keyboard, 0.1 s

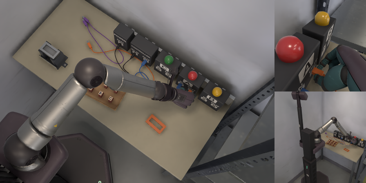R 239 1405 417, 26 88 41, 88 -3 -48, 2, tips 15 37 123, 15 63 125, 7 45 63, -10 43 56, -22 42 51. Camera 1461, 0 96 29, 100 0 0

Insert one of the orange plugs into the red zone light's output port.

> z5 thumb 1 -2 0 index 1 2 0
